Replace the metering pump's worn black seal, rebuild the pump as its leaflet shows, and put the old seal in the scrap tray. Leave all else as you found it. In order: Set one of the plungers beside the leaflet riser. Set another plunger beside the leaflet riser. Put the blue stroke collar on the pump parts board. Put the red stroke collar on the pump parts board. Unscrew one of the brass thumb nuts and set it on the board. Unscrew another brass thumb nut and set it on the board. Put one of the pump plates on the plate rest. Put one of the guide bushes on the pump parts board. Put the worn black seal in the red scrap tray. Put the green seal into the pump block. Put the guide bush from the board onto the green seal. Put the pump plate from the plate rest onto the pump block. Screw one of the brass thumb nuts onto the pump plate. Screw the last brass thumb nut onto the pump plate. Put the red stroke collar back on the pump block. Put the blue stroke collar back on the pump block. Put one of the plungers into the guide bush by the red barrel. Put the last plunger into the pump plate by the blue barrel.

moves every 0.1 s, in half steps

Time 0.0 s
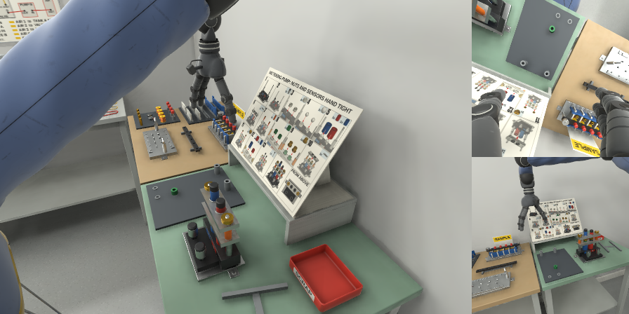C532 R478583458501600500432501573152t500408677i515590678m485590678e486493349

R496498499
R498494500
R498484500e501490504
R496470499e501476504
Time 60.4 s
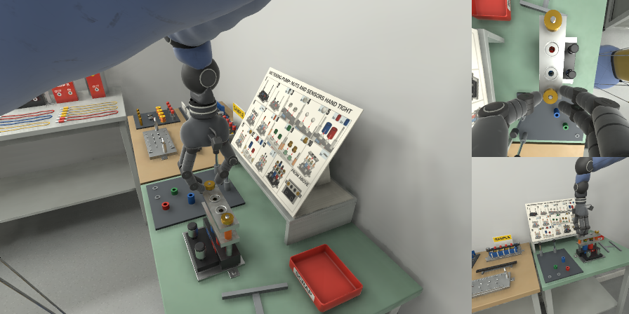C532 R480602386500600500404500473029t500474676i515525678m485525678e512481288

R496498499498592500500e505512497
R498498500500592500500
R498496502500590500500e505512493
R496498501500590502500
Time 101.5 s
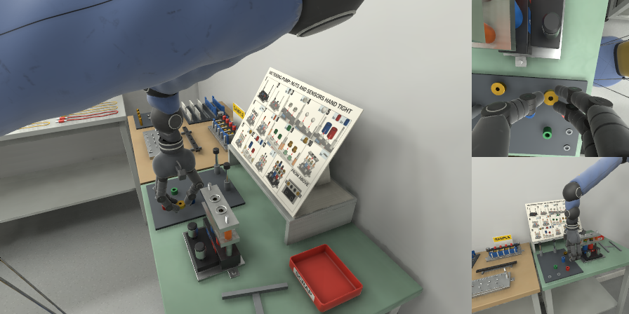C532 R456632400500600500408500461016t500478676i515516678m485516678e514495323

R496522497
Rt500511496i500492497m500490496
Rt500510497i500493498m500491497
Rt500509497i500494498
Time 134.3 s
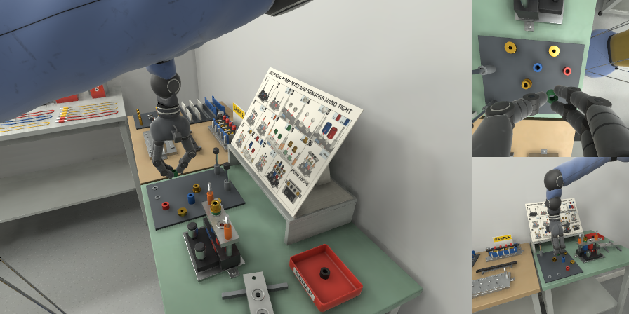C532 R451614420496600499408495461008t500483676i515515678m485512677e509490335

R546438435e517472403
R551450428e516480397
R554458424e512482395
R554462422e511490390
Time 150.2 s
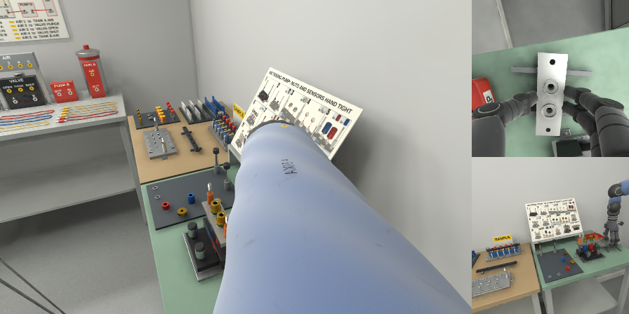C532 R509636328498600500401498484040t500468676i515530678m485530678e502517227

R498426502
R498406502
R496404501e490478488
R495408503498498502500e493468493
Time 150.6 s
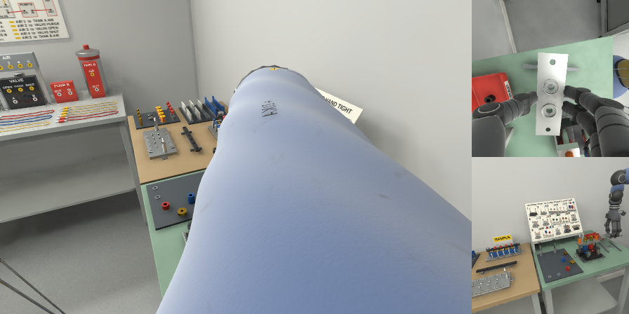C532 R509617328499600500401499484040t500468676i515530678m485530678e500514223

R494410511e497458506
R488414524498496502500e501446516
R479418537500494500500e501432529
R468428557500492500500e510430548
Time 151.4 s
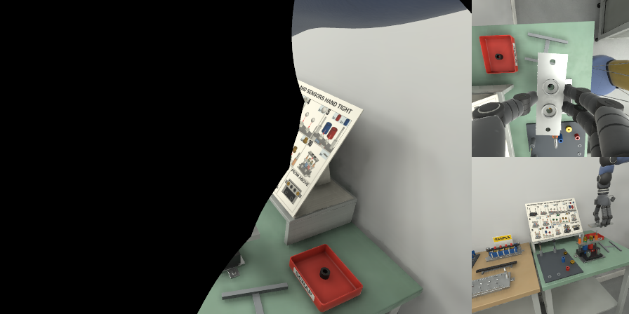C532 R496593354499600499404498470040t500468676i515530678m485530678e505487246

R447498592502484500500
R454500581502486500500e515474588
R460504568502490500500e510478573
R472514544502494502500
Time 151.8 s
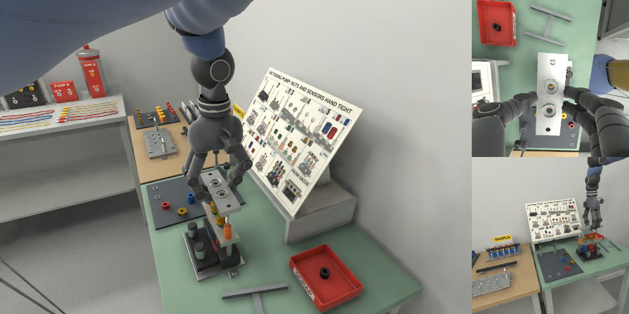C532 R487595370499600498408499462040t500468676i515530678m485530678e508479268

R486520520
R495514505502498500500
hold
hold
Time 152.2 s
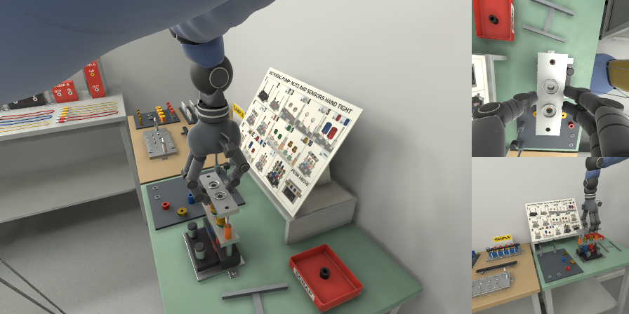C532 R486598372499600499408498461040t500468676i515530678m485530678e509480272

hold
hold
R498498502
R498506500
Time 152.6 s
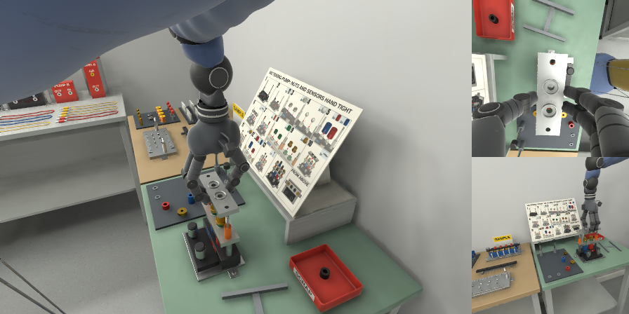C532 R486598372499600499408498461040t500468676i515530678m485530678e509480272

R496514499500502500500
R496516499
R496514499
hold
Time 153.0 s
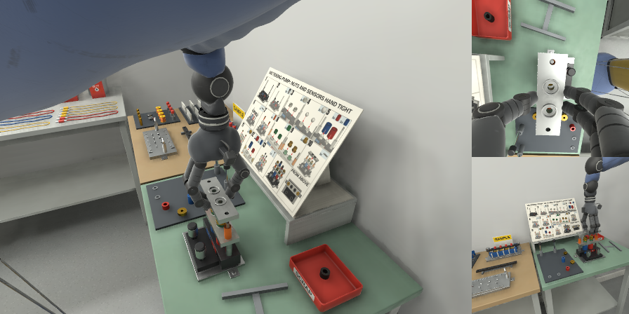C532 R486602372498600499408498461040t500468676i515530678m485530678e510482272

hold
hold
hold
R498506502
R498516502
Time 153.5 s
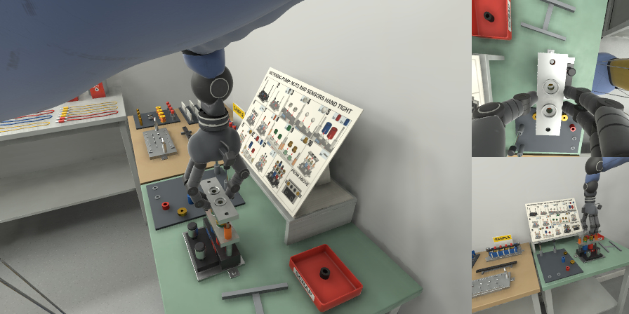C532 R486603372499600499408498461040t500468676i515530678m485530678e511483272

R496518499
R496518499
R496516499
R498510500e502506498
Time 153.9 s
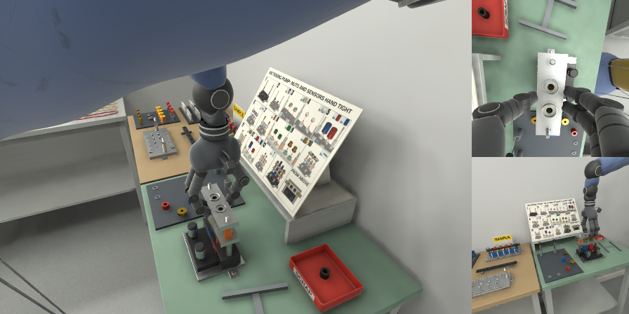C532 R486608372498600499408498461040t500468676i515530678m485530678e512486274

R496504499
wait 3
Rt500512497i500490498m500490498
Rt500499500i500499500m500499500
Rt500499500i500501500m500501500
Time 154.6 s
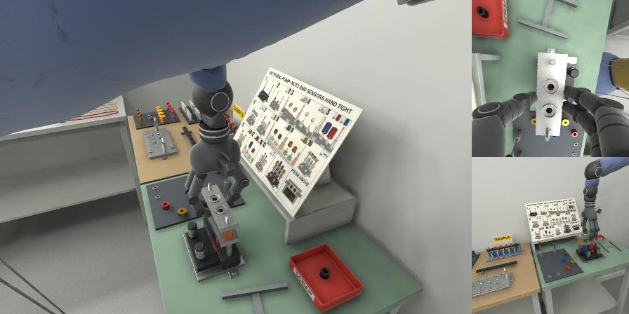C532 R486609372498600499408498461043t500466676i515531678m485531678e512485274

Rt500498500i500503500m500503500
Rt500497500i500504500m500504500
hold
R498498502
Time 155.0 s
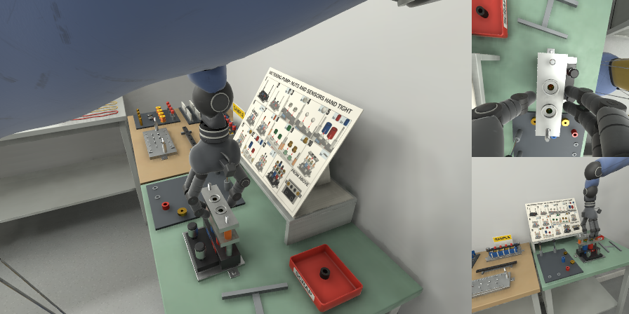C532 R486609372498600499408498461049t500463676i515534678m485534678e512485274

Rt500501500i500502500m500502500
Rt500500501
Rt500500501
Rt500499500
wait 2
R496476501t500505500i500494500m500495500
R497454504
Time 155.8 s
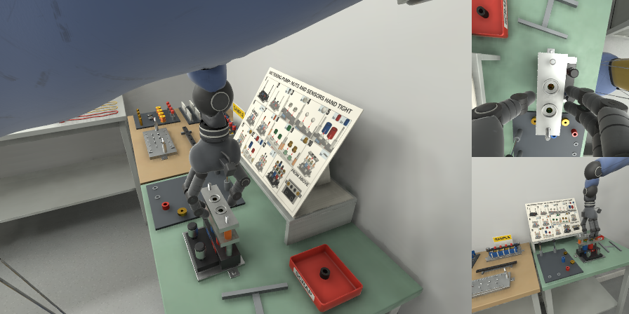C532 R486607372498600499408498461050t500463677i515535678m485535678e512485274

R497436520t500505500i500494500m500495500
R493432539t500505500i500494500m500495500e490464523
R492450559500500502500t500502499i500498499m500498499e492464547
R490476567t500510497i500492498m500492498
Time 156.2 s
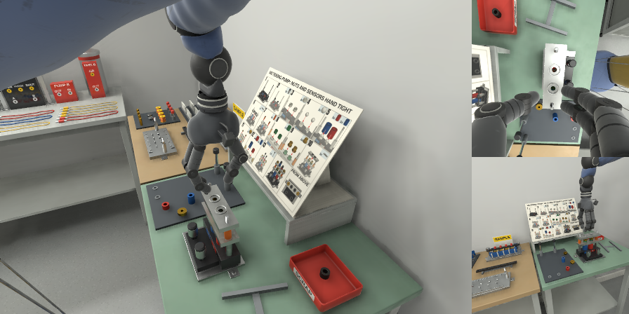C532 R485595380498600499408498461037t500470676i515528678m485529678e509477279

R492492556t500503499i500497499m500497499
R495502540500500502500t500510497i500491498m500492498
R495508542t500497502i500502501m500501501
R492518557t500503500i500497500m500497500
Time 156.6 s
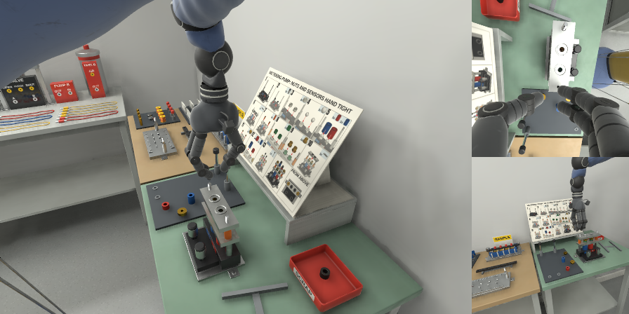C532 R485595391497600499408496461023t500477674i515522677m485523676e510476291

R489536575500500502500t500495502i500505501m500503501e506514584
R490556581t500497501m500502501
R490576567500500500500i500504501m500503501
R492590547
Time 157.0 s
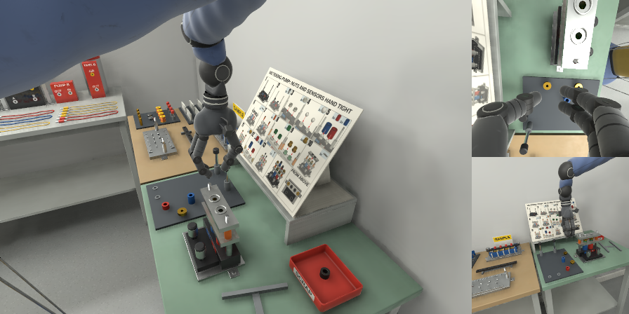C532 R483608407495600497408494461031t500473676i515526678m485526678e511481311

R496596524e515560543
R497594508e513556529
R496574499e512548514
R496548499e509536506
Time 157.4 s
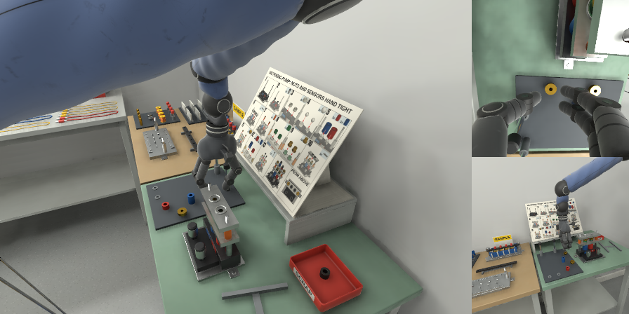C532 R483628411495600497408495461032t500472676i515527678m485526678e514492319

R496522499
hold
R498498500
hold
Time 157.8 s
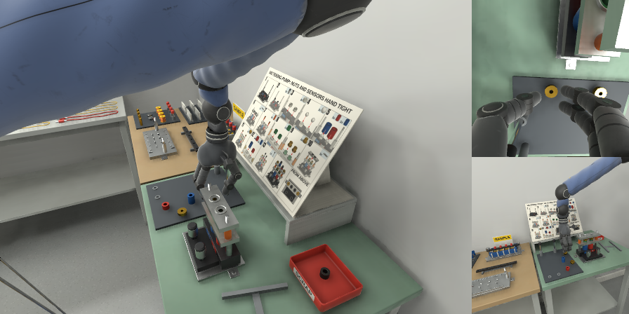C532 R482631411495600498408495461032t500472676i515527678m485526678e514494320

R498500500
R496512499
R496524499t500504500i500496500m500496500
R496530499i500495500m500495500
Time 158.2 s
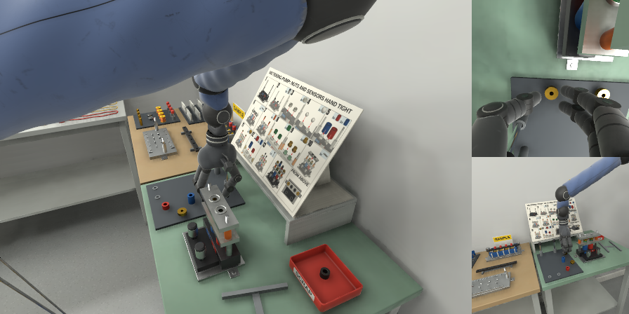C532 R482633411496600498408495461032t500472676i515527678m485526678e515497321

R496528499t500504500i500495500m500495500
R498514500500498500500t500504500i500495500m500495500
Rt500504500i500495500m500495500
R496498501500500500500t500504500i500495500m500495500
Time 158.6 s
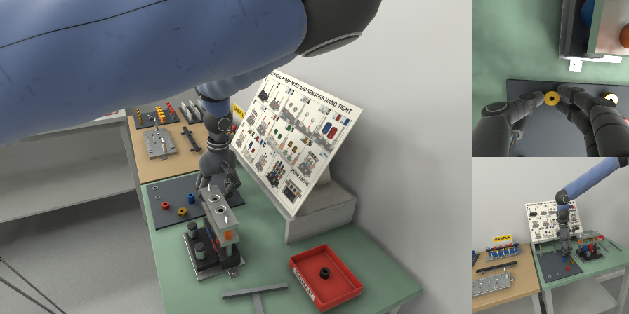C532 R482638411495600498408495460020t500478676i515520678m485520678e515499322

R496498501t500499500i500499500m500495500
Rt500505498i500496498m500497498
R498498500t500511496i500492497m500493497
R498494500t500517494i500488496m500490496
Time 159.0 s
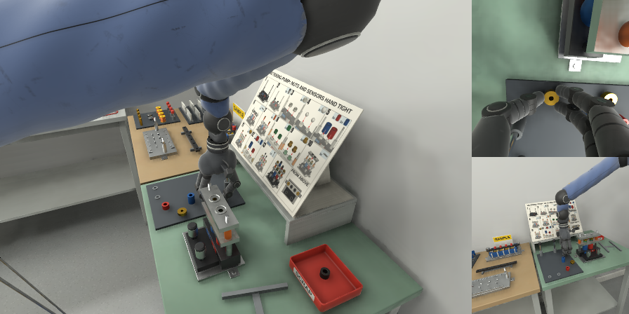C532 R482638411495600498408495461017t500479676i515518678m485518678e515499322

R498478500t500515494i500489496
R498458500t500515494i500488496m500489496e495474491
R496432499e493460485
R496410501e489450480
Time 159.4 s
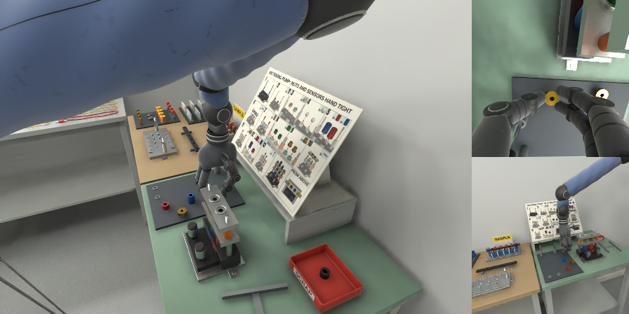C532 R482630411495600498408495461015t500481676i515518678m485518678e514494319

R498400502e488448476
R498398500500496500500e486448473
R497408491500472500500e484446475
R495420485502444500500e484450473
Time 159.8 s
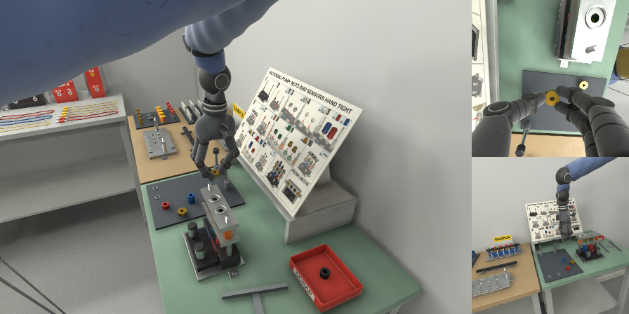C532 R482611410496600499410495457015t500481676i515518678m485518678e511481313

R494440479502422498500e487458471
R494458475504408499500e486464473
R493472472504404499500e488470474
R494478475503404496500e492476474
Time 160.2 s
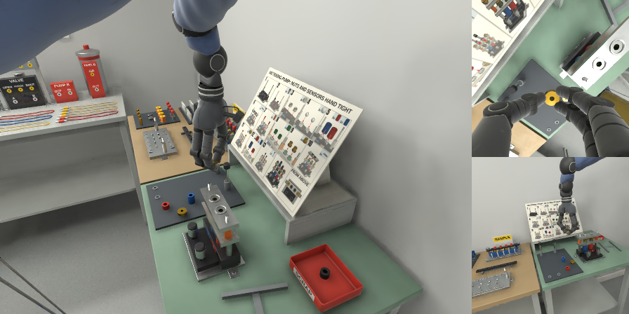C532 R482599405497600499460498408015t500481676i515518678m485518678e507471307

R495482473503404496500e492480476
R493484472502404498500e490480476
R493486472500404498500e492482476
R492490474501404496500e494484475
